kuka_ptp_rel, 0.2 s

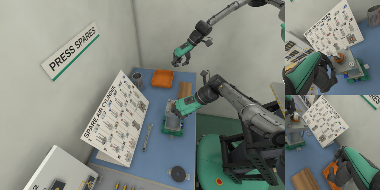R joints 115 68 -126 115 75 -39 28, 481 -227 229, -1 1 -100, 90 43 0, 8, tips 17 30 106, 18 64 108, 6 44 74, -10 40 66, -21 39 60. L joints 106 31 -122 119 51 -73 114, 445 77 184, 1 0 -100, -97 -25 -1, 2, tips 18 -34 106, 18 -58 107, 7 -44 64, -9 -41 58, -21 -40 53. Torso joints 357. Base. Camera 475 452 729, 25 -63 -74, -96 -26 -10

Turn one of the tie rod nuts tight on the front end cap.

R: PTP_REL {A1 0.19, A2 0.21, A3 0.23, A4 0.07, A5 0.34, A6 -0.29, A7 -0.32}
R: GRIP(8.1)
L: PTP_REL {A1 2.52, A2 4.81, A3 -2.84, A4 2.02, A5 -3.53, A6 11.94, A7 -13.83}
L: GRIP(0.0)
L: SET_thumb({thumb_x -0.1, thumb_y 1.4, thumb_z 0.6})
L: SET_index({index_x -0.2, index_y -1.0, index_z 0.8})
L: SET_middle({middle_x 0.0, middle_y -0.5, middle_z -1.0})
L: SET_ring({ring_x -0.9, ring_y -0.2, ring_z -1.2})
SET_torso({t1 -2.1})
